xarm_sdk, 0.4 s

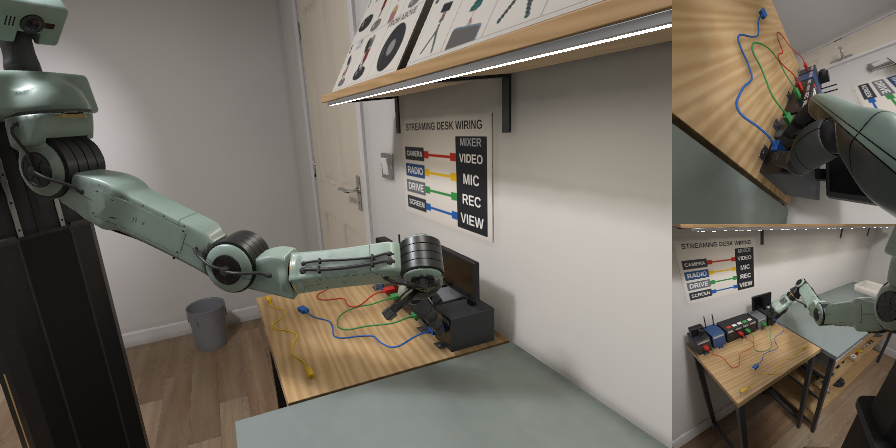R 734 304 55, 32 33 -89, -68 74 3, 4, tips 20 40 149, 22 73 150, 9 54 75, -13 52 67. Base. Camera 939 -498 504, -45 86 -24, 89 44 -10
arm.set_servo_cartesian([734.1, 304.4, 54.7, 178.1, 27.5, -138.3])
arm.set_gripper_position(32)
arm.move_thumb(19.7, 40.3, 148.8)
arm.move_index(22.0, 73.3, 150.2)
arm.move_middle(8.6, 54.0, 75.3)
arm.move_ring(-13.4, 51.6, 67.1)
base.move(0.0, 0.0, 0.0)

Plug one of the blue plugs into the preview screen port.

arm.set_servo_cartesian([736.5, 306.3, 53.2, 178.1, 27.5, -138.8])
arm.set_gripper_position(39)
arm.move_thumb(19.6, 39.1, 148.8)
arm.move_index(22.0, 74.5, 150.3)
arm.move_middle(8.6, 54.0, 75.2)
arm.move_ring(-13.4, 51.7, 67.0)
base.move(0.2, 0.0, 0.0)
